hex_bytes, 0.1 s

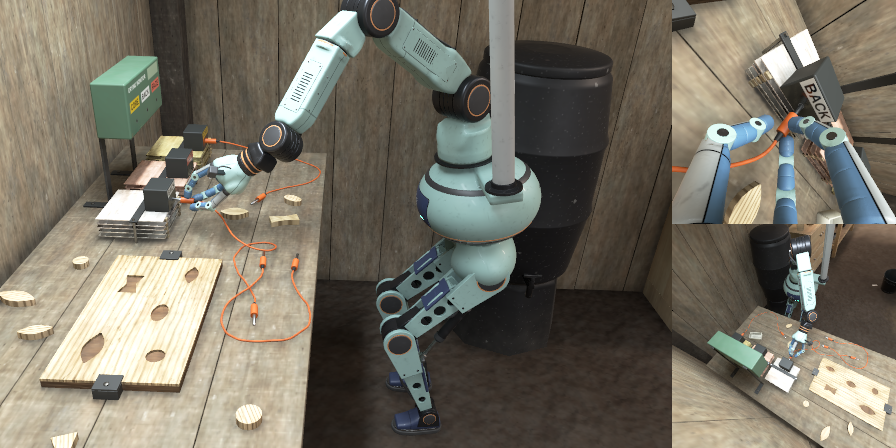R -304 634 1304, -80 60 6, -24 -41 88, 19, tips 0 -22 148, 13 7 149, -12 11 149. Base. Camera 1529, 2 47 88, 100 -3 0

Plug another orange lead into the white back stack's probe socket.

800800800800800800E2A800800800800800800800800800800800800
